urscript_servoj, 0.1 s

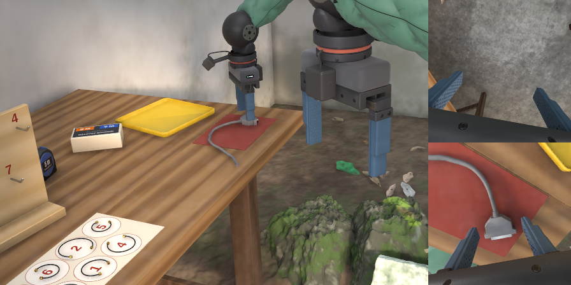R joints 23 112 -55 108 102 -56 14, 447 -799 835, 0 0 -100, -25 -97 0, 66. L joints 90 20 -76 99 -88 104 -101, 728 -86 1063, 0 0 -100, 0 100 0, 110. Torso joints 600. Camera 1187 462 1390, -42 -82 -40, -87 48 -8
servoj([0.4044, 1.9606, -0.9587, 1.8890, 1.7888, -0.9745, 0.2482]) # right
rq_move(102) # right
servoj([1.5666, 0.3411, -1.3255, 1.7205, -1.5434, 1.8083, -1.7596]) # left
rq_move(0) # left
set_torso([0.600])

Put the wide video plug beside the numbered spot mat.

servoj([0.3930, 1.9470, -0.9529, 1.8825, 1.7818, -0.9834, 0.2717]) # right
servoj([1.5667, 0.3404, -1.3257, 1.7197, -1.5434, 1.8084, -1.7600]) # left
